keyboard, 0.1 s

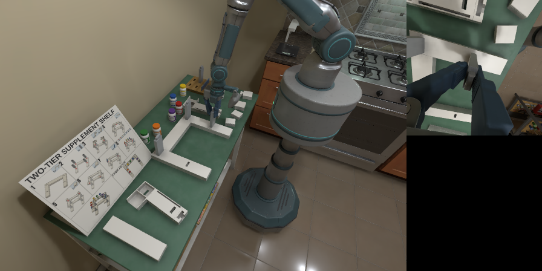R 89 726 851, 1 100 -1, 90 -1 -43, 15. Base. Camera 844, 3 72 69, 100 -4 0

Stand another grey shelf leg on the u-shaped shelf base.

> f3 x15
